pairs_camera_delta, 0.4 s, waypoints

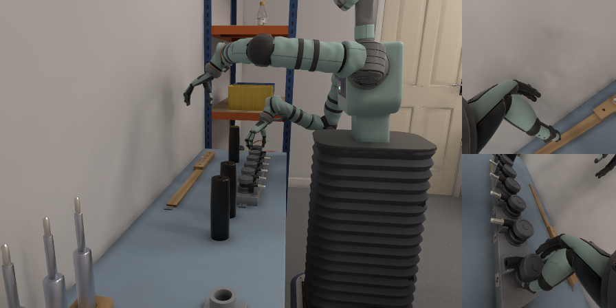R 115 -35 1612, -1 97 25, -85 12 -51, 52, tips 13 7 104, 18 71 105, 3 73 105. L -119 -193 1366, -1 97 25, 100 2 -3, 70, tips 13 2 105, 18 -80 105, 4 -81 106. Base. Camera 451, 1 -97 -25

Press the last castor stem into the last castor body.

R: position x=-37 y=-22 z=-25 rotation rx=-0.2 ry=+7.9 rz=+1.9 grip=+11 thumb thumb_x=+0 thumb_y=-6 thumb_z=+0 index index_x=+0 index_y=+6 index_z=+0 middle middle_x=+0 middle_y=+3 middle_z=+0 | L: position x=+0 y=+0 z=+0 grip=+1 thumb thumb_x=+0 thumb_y=+0 thumb_z=+0 index index_x=+0 index_y=+0 index_z=+0 middle middle_x=+0 middle_y=+0 middle_z=+0
